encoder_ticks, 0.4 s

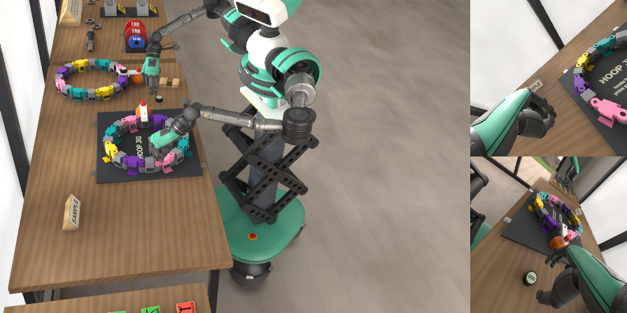R joints 101 99 -112 112 117 -51 -63, 378 -364 65, 0 1 -100, 49 87 1, 53, tips 15 13 124, 23 81 126, 6 82 126, -10 40 66, -21 39 60. L joints 92 62 -88 105 70 -55 29, 563 219 151, 1 0 -100, -95 32 -1, 0, tips 16 -46 122, 24 -54 126, 5 -47 124, -10 -41 60, -22 -40 55. Torso joints 248. Base. Camera 1001 1449 1187, -40 -68 -62, -89 45 8
3196,3170,776,3321,3379,1463,1335,53,15,13,124,23,81,126,6,82,126,-10,40,66,-21,39,60,3096,2758,1049,3243,2841,1421,2382,0,16,-46,122,24,-54,126,5,-47,124,-10,-41,60,-22,-40,55,248,0,0,2048

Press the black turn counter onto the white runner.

3176,3174,758,3333,3375,1493,1325,54,15,13,124,24,81,126,6,82,126,-10,40,66,-21,39,60,3096,2756,1049,3243,2839,1419,2383,0,16,-44,122,24,-53,126,4,-49,125,-10,-41,60,-21,-41,54,248,0,0,2048
